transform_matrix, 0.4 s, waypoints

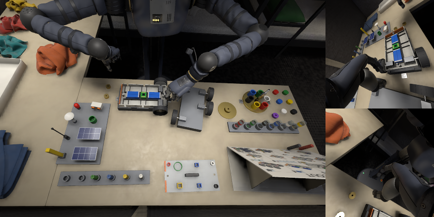R 271 -290 133, 0 0 -100, -98 19 0, 43, tips 15 18 124, 24 76 125, 7 76 125, -10 40 66, -21 39 59. L 501 -9 124, 3 0 -100, -19 98 -1, 33, tips 15 -23 124, 24 -71 126, 6 -71 125, -10 -40 64, -22 -39 58. Base. Camera 864 -182 744, -44 15 -89, 20 98 6
right matrix: -0.191 -0.982 -0.001 0.271 -0.982 0.191 0.002 -0.290 -0.002 0.001 -1.000 0.133; gripper: 0.043; thumb: 0.015 0.018 0.124; index: 0.024 0.076 0.125; middle: 0.007 0.076 0.125; ring: -0.010 0.040 0.066; little: -0.021 0.039 0.059
left matrix: -0.981 -0.193 0.032 0.501 -0.193 0.981 -0.002 -0.009 -0.031 -0.008 -0.999 0.124; gripper: 0.033; thumb: 0.015 -0.023 0.124; index: 0.024 -0.071 0.126; middle: 0.006 -0.071 0.125; ring: -0.010 -0.040 0.064; little: -0.022 -0.039 0.058
base: 0.000 0.000 0.000

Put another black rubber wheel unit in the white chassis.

right matrix: -0.191 -0.982 0.000 0.271 -0.982 0.191 0.002 -0.291 -0.002 0.001 -1.000 0.134; little: -0.021 0.039 0.060
left matrix: -0.813 -0.582 0.018 0.518 -0.582 0.813 0.007 0.053 -0.019 -0.005 -1.000 0.127; index: 0.024 -0.071 0.125; ring: -0.010 -0.040 0.065; little: -0.021 -0.039 0.059
